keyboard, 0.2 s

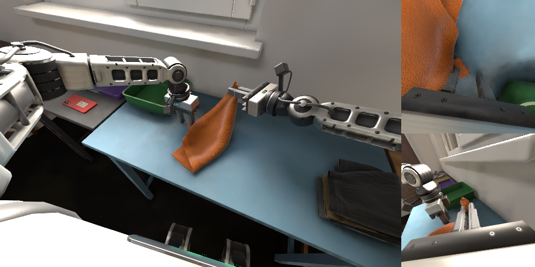R 105 300 417, -68 22 70, 72 -1 70, 5. L -52 437 405, 12 99 -3, -84 11 52, 38. Base. Head 14 52. Camera 1232, 0 78 62, 100 0 0

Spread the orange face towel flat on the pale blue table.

R> x5 L> d1 x3
